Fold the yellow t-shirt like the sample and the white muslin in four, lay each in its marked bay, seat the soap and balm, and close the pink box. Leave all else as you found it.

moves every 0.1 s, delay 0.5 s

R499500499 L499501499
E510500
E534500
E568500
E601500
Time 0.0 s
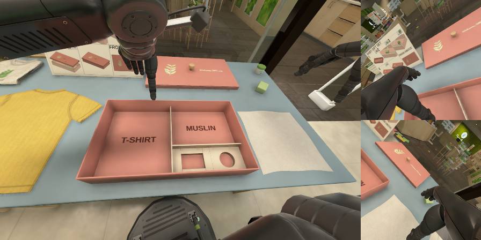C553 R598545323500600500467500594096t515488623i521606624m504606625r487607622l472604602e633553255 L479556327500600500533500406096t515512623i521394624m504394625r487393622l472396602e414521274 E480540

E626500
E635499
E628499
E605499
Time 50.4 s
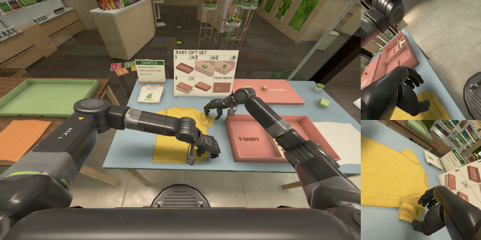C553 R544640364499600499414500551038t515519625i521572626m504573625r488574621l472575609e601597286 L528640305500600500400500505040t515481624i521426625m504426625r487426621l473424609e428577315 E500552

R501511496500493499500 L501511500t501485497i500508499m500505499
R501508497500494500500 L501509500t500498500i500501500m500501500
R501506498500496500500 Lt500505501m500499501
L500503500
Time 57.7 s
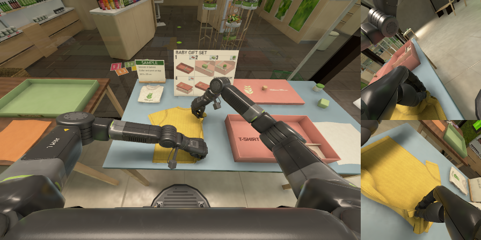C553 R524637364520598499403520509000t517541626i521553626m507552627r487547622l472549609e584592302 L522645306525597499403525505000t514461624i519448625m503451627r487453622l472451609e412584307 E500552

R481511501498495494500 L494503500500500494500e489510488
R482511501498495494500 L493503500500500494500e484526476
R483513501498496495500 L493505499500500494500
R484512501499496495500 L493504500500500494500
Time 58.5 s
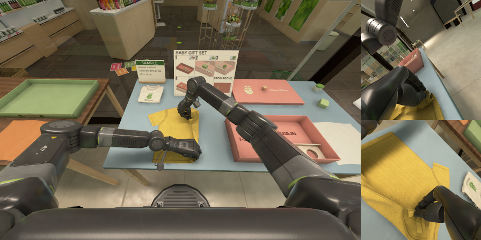C553 R509643365537593499407537494000t517541626i521553626m507552627r487547622l472549609e563588310 L516646306543590499410543504000t514461624i519448625m503451627r487453622l472451609e402587300 E500552

hold
hold
R500501500
hold
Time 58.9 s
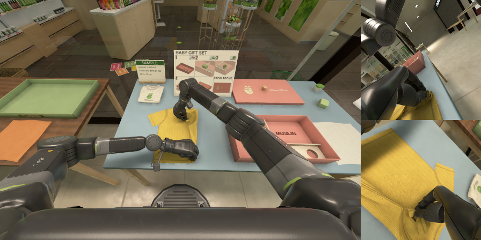C553 R504647366542591499410542489000t517541626i521553626m507552627r487547622l472549609e553587312 L514647306550587499413550504000t514461624i519448625m503451627r487453622l472451609e398596291 E500552

hold
hold
hold
L501501499
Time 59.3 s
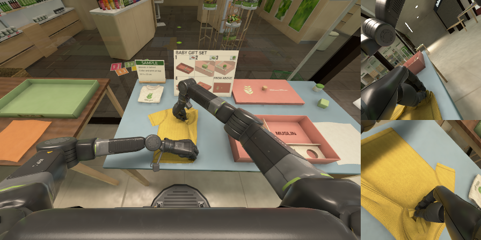C553 R504647366543590499410542489000t517541626i521553626m507552627r487547622l472549609e551587312 L514647306550587499413550504000t514461624i519448625m503451627r487453622l472451609e398597290 E500552

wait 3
L499499499500500497500
L498497499500500494500
R499501499500499500500 L496496499500500493500
L495494499500500493500
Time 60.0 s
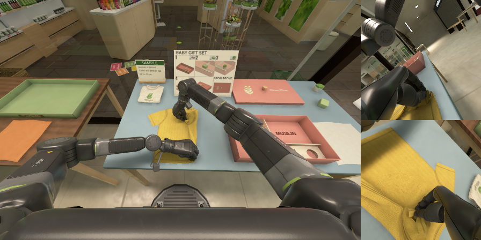C553 R504647366542591499410542489000t517541626i521553626m507552627r487547622l472549609e551587312 L514647306550587499413550504000t514461624i519448625m503451627r487453622l472451609e398596291 E500552

L494494499500500492500
R500500500 L494495499500500492500
L493496499500500492500
L493496499500500492500
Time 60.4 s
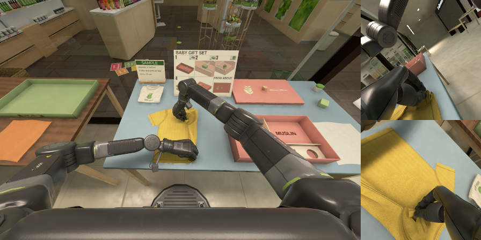C553 R504647366542591499410542489000t517541626i521553626m507552627r487547622l472549609e551587312 L514646306554584499416554504000t514461624i519448625m503451627r487453622l472451609e397599287 E500552

R499501500 L491496499500500492500
L490496499500500493500
L491498499500500494500
R500501499 L493499499500500495500
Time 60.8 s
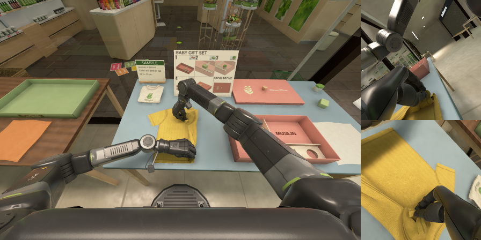C553 R503647366542591499410542489000t517541626i521553626m507552627r487547622l472549609e551586312 L511643306563578499423563504000t514461624i519448625m503451627r487453622l472451609e395606277 E500552

R500501499 L498502499500500496500e500504493
R499501499 L501504500500500497500e503504496
L504507499500500497500e506506497
R499500500 L506507499
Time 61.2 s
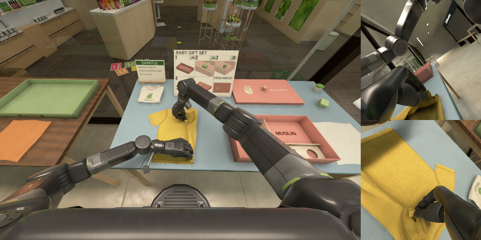C553 R503647366542591499410542489000t517541626i521553626m507552627r487547622l472549609e550586312 L508641306570571499429570504000t514461624i519448625m503451627r487453622l472451609e394609270 E500552

L506507499
L506506500
R500501500 L505507500
L506506500
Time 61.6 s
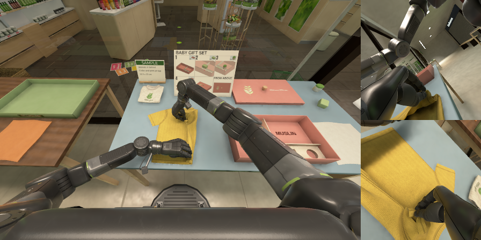C553 R502647366542591499410542489000t517541626i521553626m507552627r487547622l472549609e550586312 L507641306573568499432573504000t514461624i519448625m503450627r487453622l472451609e394611268 E500552

R499501499 L506505499
L505504499
L504505499
L504504500
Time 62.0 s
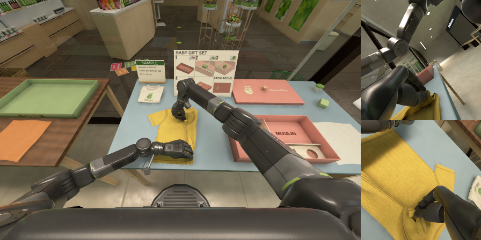C553 R502647366542591499410542489000t517541626i521553626m507552627r487547622l472549609e550586312 L509644306574567499433574504000t514461624i519448625m503450627r487453622l472451609e397613267 E500552

L503503500
hold
hold
hold
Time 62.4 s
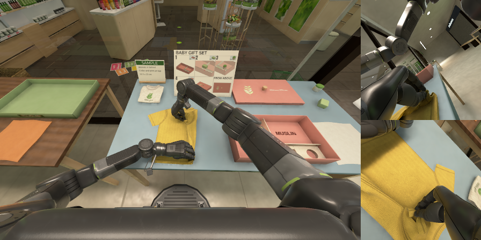C553 R502647366542591499410542489000t517541626i521553626m507552627r487547622l472549609e550586312 L511645306574567499433574504000t514461624i519448625m503450627r487453622l472451609e399614267 E500552

L498501499
L496501499500500501500
L493501499500500502500
L492500499500500503500
L491501499500500503500
L492500499500500503500
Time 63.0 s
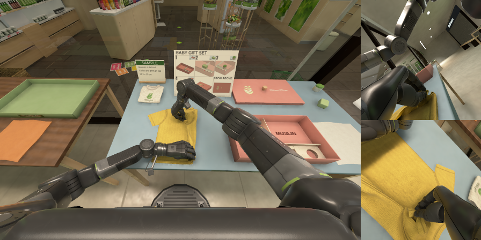C553 R502647366542591499410542489000t517541626i521553626m507552627r487547622l472549609e550586312 L512646306574567499433574504000t514461624i519448625m503450627r487453622l472451609e400615267 E500552

L493500498500500503500
L494501499
L496501499
hold
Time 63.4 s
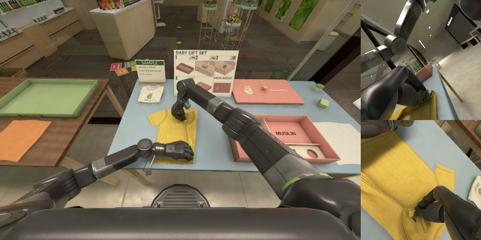C553 R502647366542591499410542489000t517541626i521553626m507552627r487547622l472549609e550586312 L509646305572569499431572504000t514461624i519448625m503450627r487453622l472451609e397613267 E500552

hold
hold
hold
Rt501525489i499486494m498493495r500505500l499505500 Lt503478490i501511495m501505495r500496500l500496500
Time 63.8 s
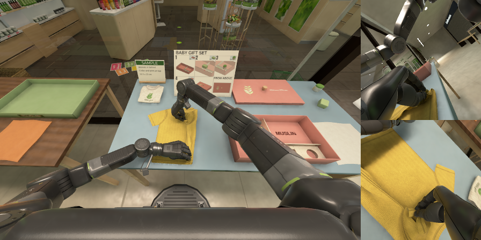C553 R502647366542591499410542489000t517541626i521553626m507552627r487547622l472549609e550586312 L506646305570571499429570504000t514461624i519448625m503450627r487453622l472451609e394611267 E500552

Rt499503496i500502498m498506498r500510500l499514501 Lt502496497i502497499m500492500r500488500l499489501
Rt498489498i499512499m498514498r499521502l500520501 Lt501509500i502488501m501487499r500485500l500485500
Rt498484499i499514499m499514500r500515501l501514500 Lt500512500i501487500m501488499r501490500
Rt498484500i499512500m499511500r500509499 Li500490500m500491499r500493500
Rt499493500i499505500m500504500l501502499 Lt500505501i500497500m500496500r500496500l501496500
Rt500499500i499500500 Lt500501501m500499500
Ri500499500m500499500 Li500501500
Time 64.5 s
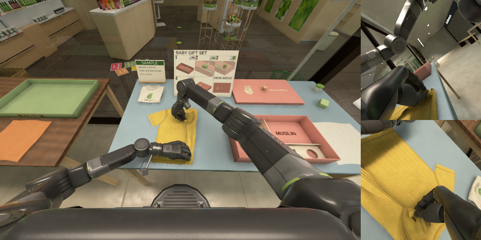C553 R502647366542591499410542489000t517541625i523554626m505553626r487552622l471555610e550586312 L506646305570571499429570504000t515460624i521447625m504448626r487448622l472446610e394611267 E500552

Ll500499500
hold
hold
hold
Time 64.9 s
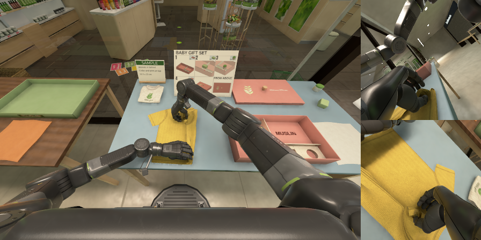C553 R502647366543591499410542489027t515526624i521568625m504568625r487567622l472569610e550586312 L506646305570571499429570504022t515471624i521434625m504435625r487436622l472435609e394611267 E500552

hold
R498500500 L499500500500500501500
R496498500 L497499500500500502500
R494497501 L495498500501500503500
R494496500501500500500 L493498500501500504500
R494495500 L492496500500500504500
R494494499 L491494500500500505500e488483509
R494492499500501501500 L490493500500499506500
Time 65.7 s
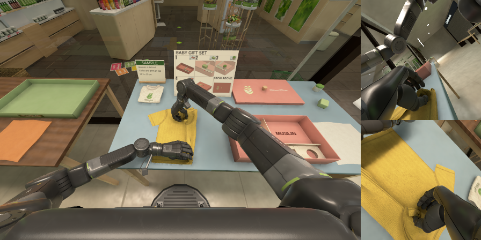C553 R501647366543591499410542489025t515527624i521567625m504567625r487567621l473569609e549586312 L506646305570572499428570504021t515471625i521435625m504435625r487435622l473433609e394611267 E500552

R495491499501502502500 L488491501500499508500
R496489498501503504500 L487490500498498509500
R497488497502504505500 L486488501498497510500
R498487496502506507500 L486487501498496511500
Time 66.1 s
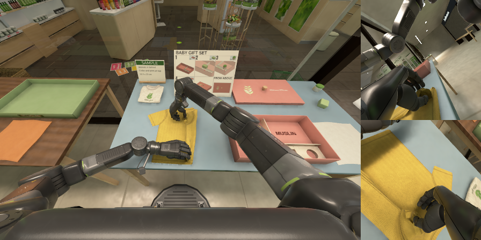C553 R499644366543590500410542489025t515527624i521567625m504567625r487567621l473569609e547585313 L502644305565576499424565504021t515471625i521435625m504435625r487435622l473433609e390606270 E500552

R498486496503508508500 L485485502497496512500
R499485496503509509500 L485484502497495513500
R499484495503509510500 L486484502497494513500
R500485495502509510500e524506496 L486485501497494512500e492464513
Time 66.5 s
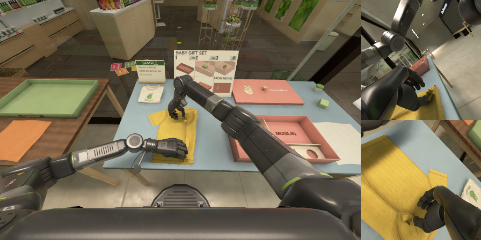C553 R497641366539592500408539492025t515527624i521567625m504567625r487567621l473569609e549585313 L498641306557582500418557502021t515471625i521435625m504435625r487435622l473433609e386599273 E500552

R501485495502509510500 L487485501497494511500
R501487496502508509500 L488486501498494511500
R501489496501507508500 L489488501498494510500
R501494497501505505500 L493493501
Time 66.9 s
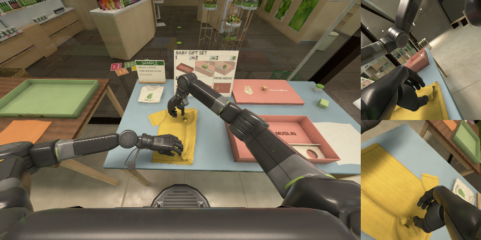C553 R495635364529596500404529504025t515527624i521567625m504567625r487567621l473569609e556587312 L491635307543590500410543495021t515471625i521435625m504435625r487435622l473433609e380585280 E500552

hold
R500501499500500500500
L501502500500500501500
hold
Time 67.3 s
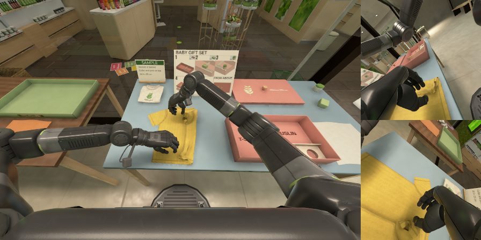C553 R495629363517599500403516515025t515527624i521567625m504567625r487567621l473569609e565590310 L485629307529596500405529486021t515471625i521435625m504435625r487435622l473433609e377573283 E500552

L501501499
hold
R503501500500500501500t500504500i500496500m500496500r500495500l500495500 L496499501500499501500t500505500i500495500m500495500r500495500l500495500
R508501500500499502500 L489498505500498504500i500494500r500494500
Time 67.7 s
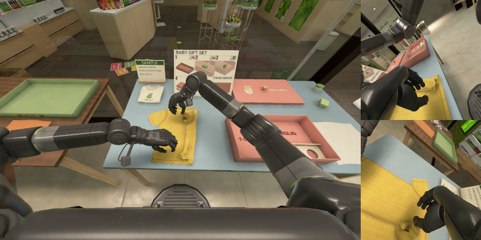C553 R495628362514599500403513518025t515527624i521567625m504567625r487567621l473569609e567591308 L484628307526597500405526484021t515471625i521435625m504435625r487435622l473433609e376571283 E500552

R513502500500497503500t500504500i500495500m500495500r500495500l500495500 L482497510499497506500l500496500
R516503500500496504500t500504500i500495500m500495500r500495500l500495500 L478496513499497508500m500498500
R517504500499496505500i500495500m500495500 L476496516499496508500
R518505500499496505500t500504500m500497500 L475497519500496509500t500501500
R518507500499496505500t500503499 L475498522500495509500
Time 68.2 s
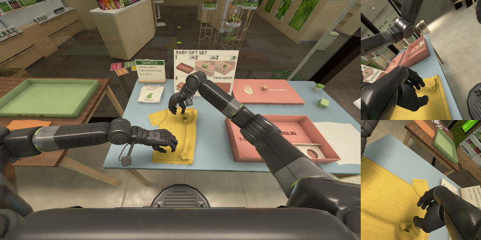C553 R495628362513599500403513518021t515529624i521565625m504565625r487565621l472567609e568591308 L483628308524597500404524483026t515474625i521433625m504432625r487432622l473430609e376570282 E500552

R518508501500496504500t501511497i500494498m500497499 L476499525500495509500
R518509501500496504500t500501500i500499500m500499500 L477499528499494507500
R517509501500496503500t500506498i500497499m500498499 L479500530500494506500
R515511501500497502500t499496502i500503501m500501501 L482501532500494504500e503493506
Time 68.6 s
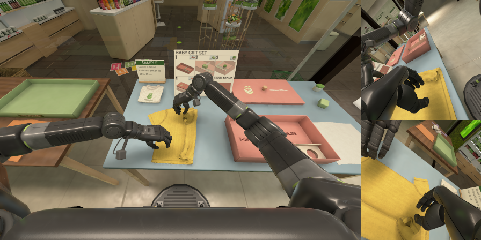C553 R501629363508600500401507513010t515533624i521559625m504559625r487559621l472561609e573593306 L474626313514599500403514478032t515476625i521429625m504430625r487429622l473428609e373566280 E500552

R513512501500497501500 L485502534500495503500
R512513500500497501500 L488504536500495501500
R511514500500496500500m500501500 L490508537500495500500
R510515501500497500500 L491512538500494500500
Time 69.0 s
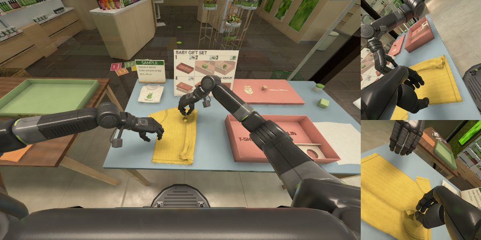C553 R507631363502600500400502508001t516540623i521555624m504557625r487559621l472561609e576594304 L465625322505600500404504472032t515477625i521429625m504429625r487429622l473428609e373564280 E500552

R508516501500497500500 L493514538501495500500
R507517500500498500500 L495516538501495501500
R506516500500498500500 L496516537501496500500
R505516500 L498516533500496500500e517506518
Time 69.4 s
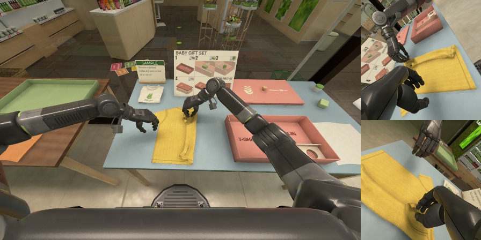C553 R513636363500600500400500503006t515536625i521558625m504557626r487559621l472561609e579596302 L458627337501600500407501464032t515477625i521429625m504429625r487429622l473428609e375564285 E500552

R504514500500499500500 L499515530500496500500
R502511499 L500510522
R501505499 L500505511
hold
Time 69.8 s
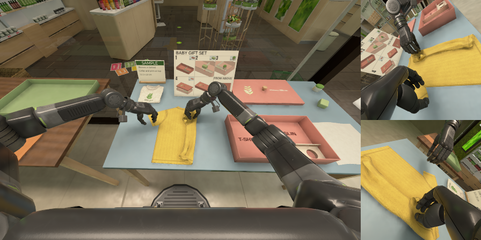C553 R516642364500600500400500500007t515536625i521558625m504558625r487559621l472561609e579597301 L455631351501600500409501459032t515477625i521429625m504429625r487429622l473428609e380566289 E500552

hold
hold
L500501499
hold
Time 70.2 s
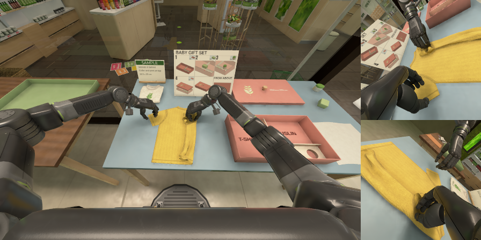C553 R517647364500600500400500498007t515536625i521558625m504558625r487559621l472561609e578598300 L455637363501600499411500454032t515477625i521429625m504429625r487429622l473428609e386569296 E500552

R499501500500499500500
R497501500
R494501500
R492500499
R490500499
R490501499501500500500
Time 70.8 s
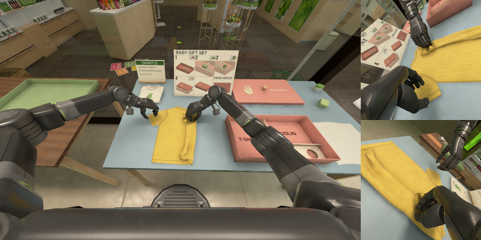C553 R517647364500600500400500498007t515536625i521558625m504558625r487559621l472561609e578598301 L455637364501600500411500454032t515477625i521429625m504429625r487429622l473428609e386569296 E500552

R489501500
R487501500
R486501500
R486501500
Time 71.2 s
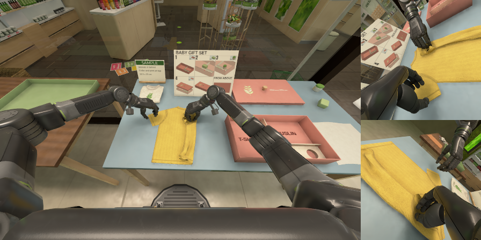C553 R515647364500600500400500497007t515536625i521558625m504558625r487559621l472561609e576598301 L455637364501600500411500454032t515477625i521429625m504429625r487429622l473428609e386569296 E500552

R484501500
R482501500
R481501500
R480501501
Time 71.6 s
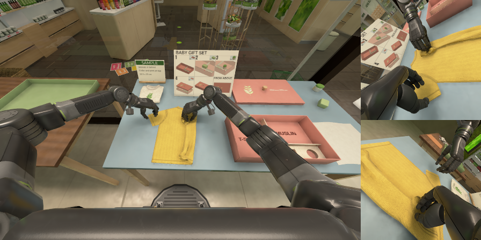C553 R511647364500600500400500497007t515536625i521558625m504558625r487559621l472561609e573598302 L454637364501600500411500454032t515477625i521429625m504429625r487429622l473428609e386569296 E500552

R480501501
R481500501
R483500500
R486500500
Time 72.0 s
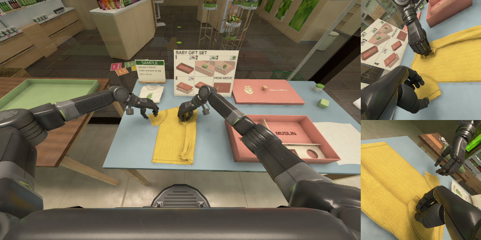C553 R503647364500600500400500497007t515536625i521558625m504558625r487559621l472561609e567598304 L455637364501600500411500454032t515477625i521429625m504429625r487429622l473428609e386569296 E500552

R489498498
R491493496
R492487493500501500500
R494483492500502500500
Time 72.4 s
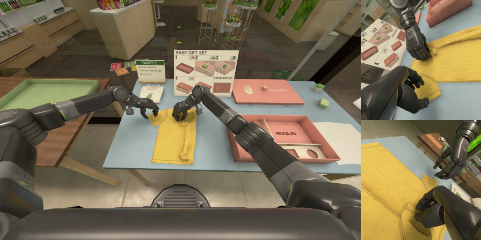C553 R496647365500600500400500497007t515536625i521558625m504558625r487559621l472561609e562597305 L455637364501600500411500454032t515477625i521429625m504429625r487429622l473428609e386569296 E500552

R495481491500502500500
R496482491500502500500e509496501
R498487493
R500493497
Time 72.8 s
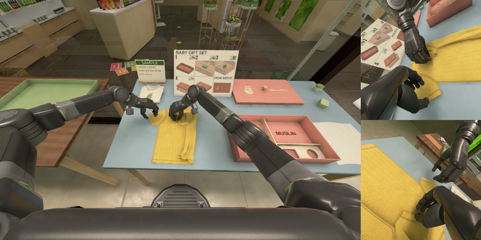C553 R491646364500600500400500498007t515536625i521558625m504558625r487559621l472561609e560597306 L455637364501600500411500454032t515477625i521429625m504429625r487429622l473428609e386569296 E500552

hold
R500500499
hold
R499500497t500498500i500502500m500502500r500502500l500502500
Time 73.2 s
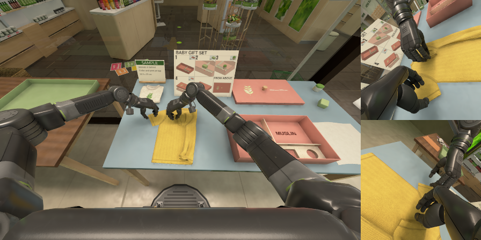C553 R489639362500600500400500500007t515536625i521558625m504558625r487559621l472561609e562596306 L455637364501600500411500454032t515477625i521429625m504429625r487429622l473428609e386569296 E500552

R496497488500501501500t500492500i500508500m500508500r500508500l500508500
R492492477t500488500i500512500m500512500r501509500l500509500
R488490466500502500500r500510500l500509500
R485490460500502500500r500506500
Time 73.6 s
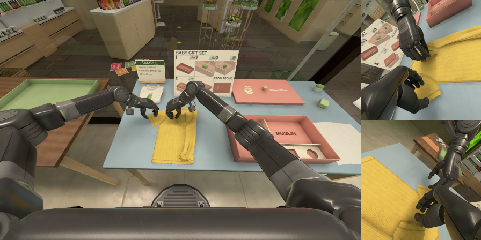C553 R489637361500600500400500501007t515536625i521558625m504558625r487559621l472561609e563596306 L455637364501600500411500454032t515477625i521429625m504429625r487429622l473428609e386569296 E500552

R483492455l500503500
R482494452500501501500
R481497449500501500500
R481500448499502500500
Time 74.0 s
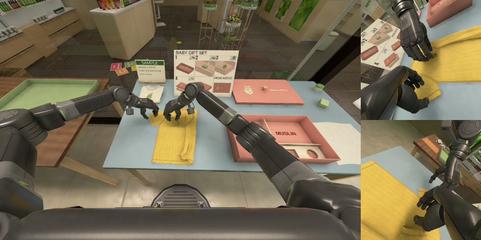C553 R486635354500600500400500502028t515525625i521569625m504569625r488568621l472570609e566598304 L455637364501600500411500454032t515477625i521429625m504429625r487429622l473428609e386569296 E500552

R480505449
R481509452
R482514455500501500500
R484516458
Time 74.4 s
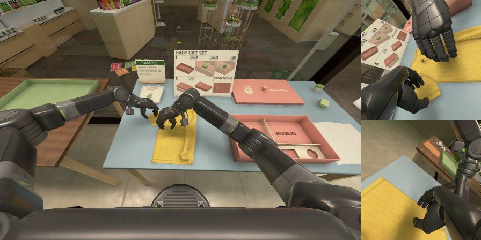C553 R479632336500600501400500504031t514524625i521570625m504570625r487571621l472573609e568603300 L455637364501600500411500454032t515477625i521429625m504429625r487429622l473428609e386569296 E500552

R486517464
R489515471
R493510482
hold
